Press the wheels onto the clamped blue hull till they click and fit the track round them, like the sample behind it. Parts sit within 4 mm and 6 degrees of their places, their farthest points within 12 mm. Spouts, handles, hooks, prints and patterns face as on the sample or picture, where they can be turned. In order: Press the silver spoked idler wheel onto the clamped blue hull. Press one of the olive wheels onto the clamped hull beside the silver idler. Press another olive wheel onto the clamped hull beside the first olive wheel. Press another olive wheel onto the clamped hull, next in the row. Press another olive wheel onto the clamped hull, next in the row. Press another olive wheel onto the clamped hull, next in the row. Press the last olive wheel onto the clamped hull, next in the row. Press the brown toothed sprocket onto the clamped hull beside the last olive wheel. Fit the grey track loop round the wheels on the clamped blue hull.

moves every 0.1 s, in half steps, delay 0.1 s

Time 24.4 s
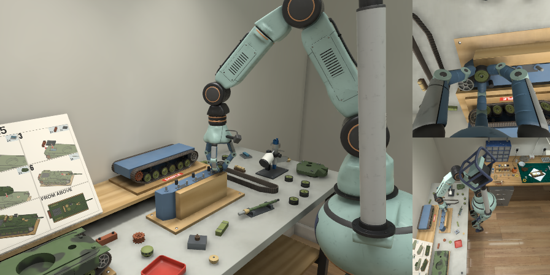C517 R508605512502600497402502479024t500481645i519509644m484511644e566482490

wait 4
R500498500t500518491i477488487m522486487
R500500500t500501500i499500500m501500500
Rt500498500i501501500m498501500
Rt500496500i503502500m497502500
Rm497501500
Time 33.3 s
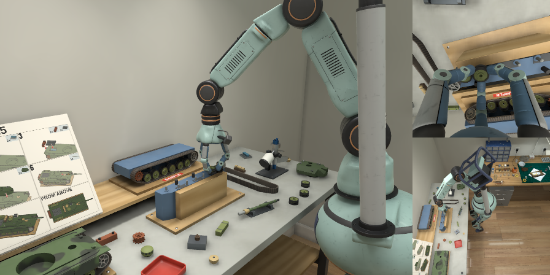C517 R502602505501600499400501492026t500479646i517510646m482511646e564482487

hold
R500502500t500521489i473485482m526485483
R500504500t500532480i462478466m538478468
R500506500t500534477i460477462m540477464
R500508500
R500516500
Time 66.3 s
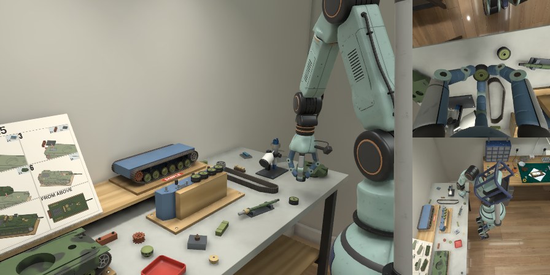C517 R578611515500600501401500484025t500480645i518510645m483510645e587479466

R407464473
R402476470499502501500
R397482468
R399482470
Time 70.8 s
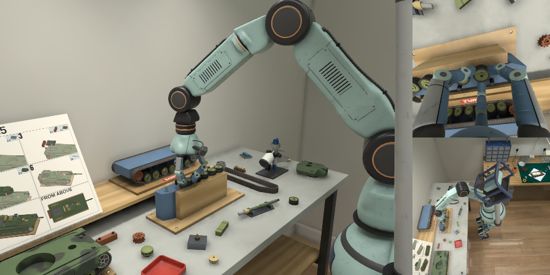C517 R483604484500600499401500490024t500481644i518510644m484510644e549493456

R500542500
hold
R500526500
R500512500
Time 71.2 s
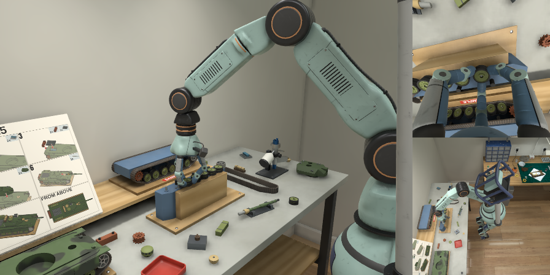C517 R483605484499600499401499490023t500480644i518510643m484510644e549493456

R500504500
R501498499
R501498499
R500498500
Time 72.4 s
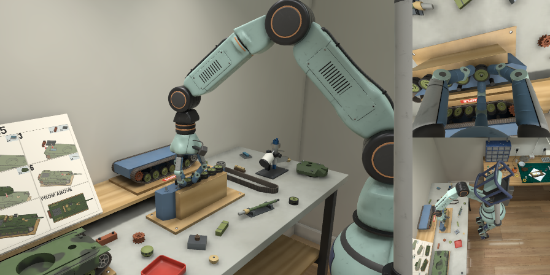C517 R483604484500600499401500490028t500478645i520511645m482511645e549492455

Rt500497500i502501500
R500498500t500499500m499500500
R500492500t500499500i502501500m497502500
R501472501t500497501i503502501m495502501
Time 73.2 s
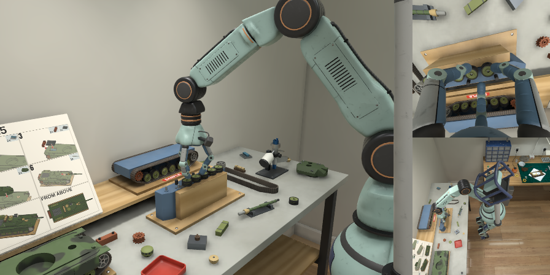C517 R490597485500600499400500490042t500471646i525514646m475514646e554488454

R607520519501504499500
R607524519500504500500
R604524519500504500500
R607524519
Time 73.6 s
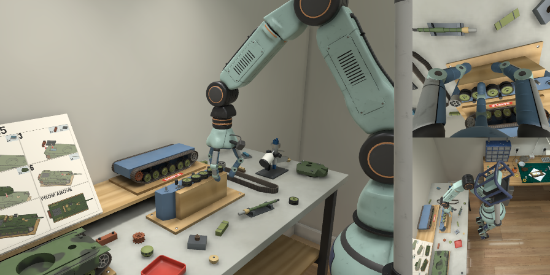C517 R513602490500600499400500493044t500470647i526515647m474515646e566482454

R606524518500504497500
R607524519
R606524521501504499500
R604524519501504499500
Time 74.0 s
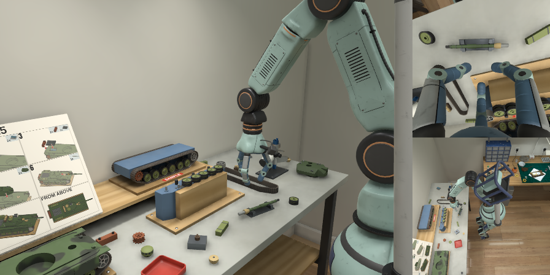C517 R539608495500600499400500496044t500470647i526515647m474515646e576478454

R606526518501504499500
R606524518
R601524519501504499500
R587530516
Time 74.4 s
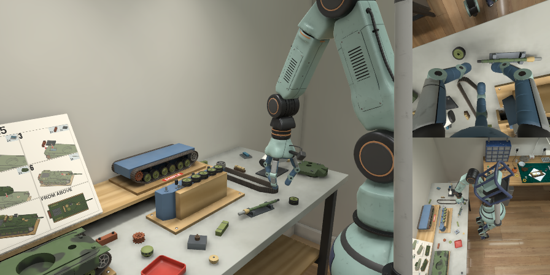C517 R562613500499600500400499499044t500470647i526515647m474515646e582477457

R568532513501502499500
R535524508
R511514503
R500506500
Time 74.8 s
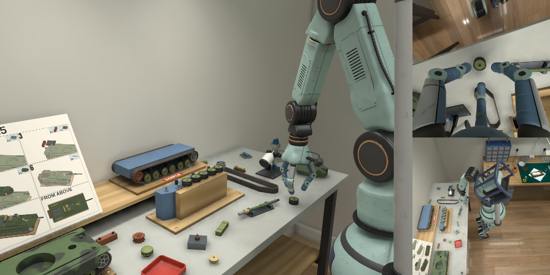C517 R571619501500600500400500500044t500470647i526515647m474515646e583479462

R500504500
hold
hold
hold
R500522503
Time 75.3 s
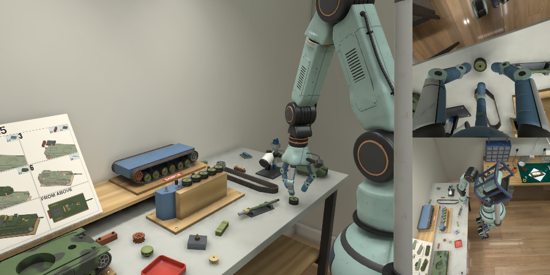C517 R571619501500600500400500500044t500470647i526515647m474515646e582479463

R501542504t500505500i495497500m504498500
R501546504
R503538503t500505500i495497500m504498500
R501522501t500505500i495497500m504497500
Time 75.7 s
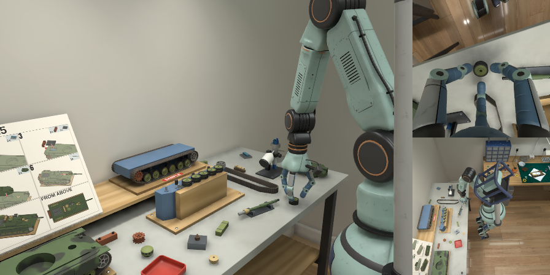C517 R572626502500600500400500500037t500474647i523513647m477514646e580483470

Rm504497500
Rt500504499i494497498m505497499
Rt500511495i486492492m513492493
Rt500515493i481489489m518489490
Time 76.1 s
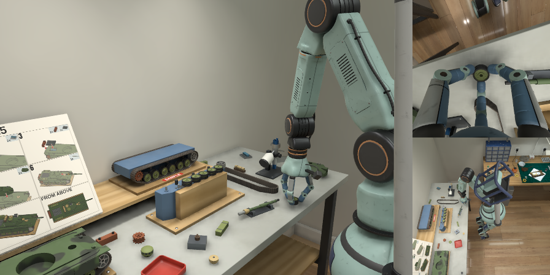C517 R572629502500600500400500500029t500478647i519511647m480512647e579485472

Rt500513495i484491492m516491492
R500496500t500512494
R500474500i484491492m516491492
R496446499t500512494
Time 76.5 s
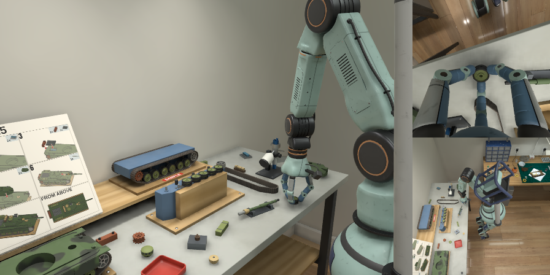C517 R572629502500600500400500500027t500479646i518510646m481511646e579484472

R480424494500498500500t500513494i483491491m516490491
R459414489t500515493i480489489m519489489
R434426483499498499500m520488489
R414444480497498500500i479489488
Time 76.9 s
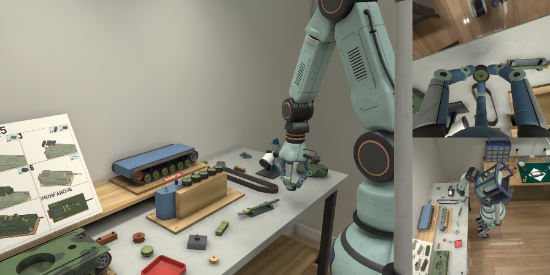C517 R566611501500600501400500499026t500479646i518510646m482511645e583476454

R401462478499498501500t500516493
R396474475499498501500
R393480472
R392480474499498501500
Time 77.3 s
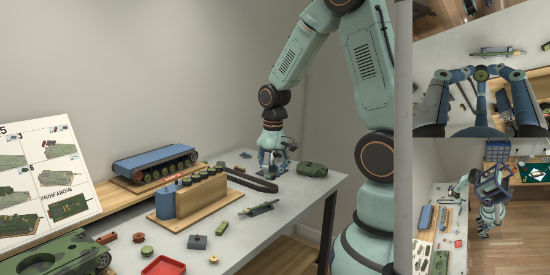C517 R544603495501600500400501497026t500479646i518510646m482511645e580475450

R392480474499496501500
R392480474t500514493i480490489m518489490
R392480474499498501500
R392480474
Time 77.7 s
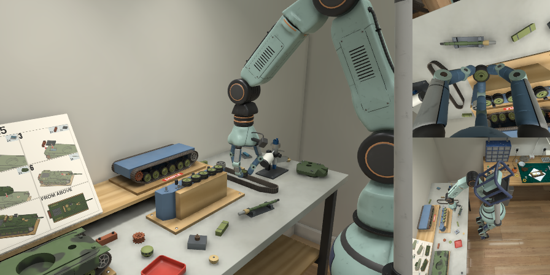C517 R521598489501600500400501495026t500479646i518510646m482511645e572478450

R394480474499498501500
R394480474
R394480474501498501500
R396480475501496501500
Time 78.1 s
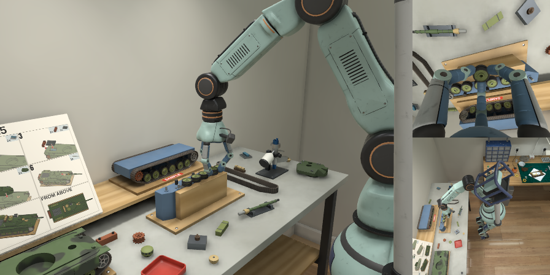C517 R498593482501600500400501494026t500479646i518510646m482511645e561483451

R406482477
R424486481
R455490488
R482496495
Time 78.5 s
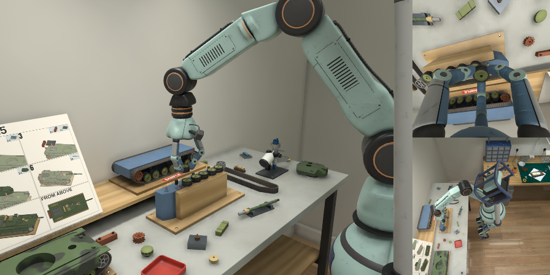C517 R480590478501600500400501493026t500479646i518510646m482511645e553488450

R494500500t500515493m518488489
R497500500499500501500
hold
hold
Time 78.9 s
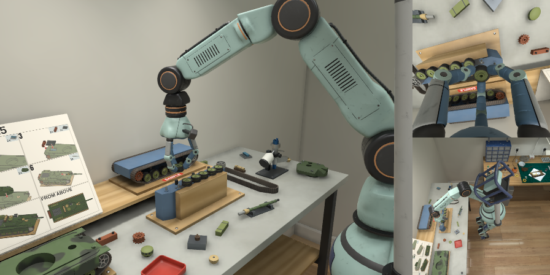C517 R478589477501600500400501493026t500480646i518510646m482511645e551489451

hold
R500518500500502500500
R500536500500504500500
R500540500500504500500
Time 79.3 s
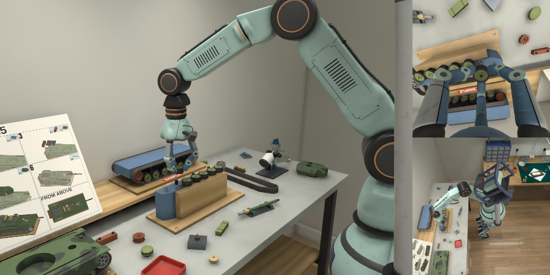C517 R478593477501600499400501494026t500480646i518510646m482511645e550490451

R500536500500504500500
R500528500
R500522500
R500520500
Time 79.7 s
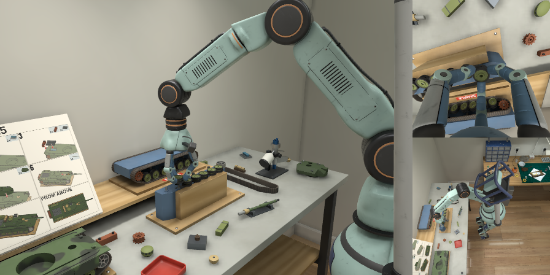C517 R477600477501600499400501496026t500480646i518510646m482511645e547493452

R500518500
R500510500
hold
hold
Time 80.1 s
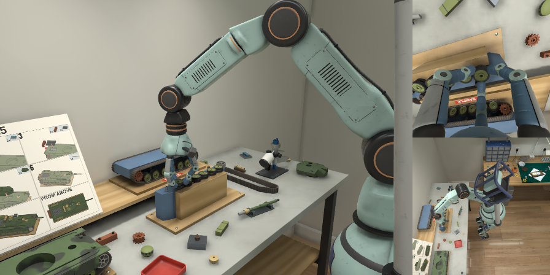C517 R477602477501600499400501496026t500480646i518510646m482511645e547493452

R500502500t500519491i475487485m523486486
R500504500t500529482i463480471m535479472
R500506500t500533478i460478464m539477465
R500508500i460477464
R500516500t500533478
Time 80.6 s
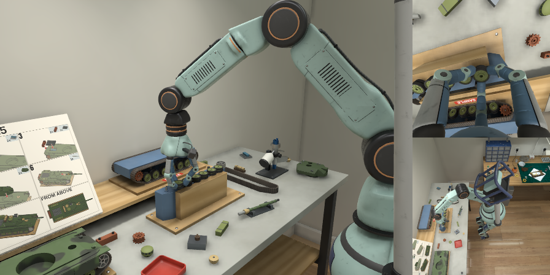C517 R478603477501600499400501496024t500480645i517510645m482511645e546494452

R500524500m539476465
R500530500i460478464m538476466
R500538500
R500542500
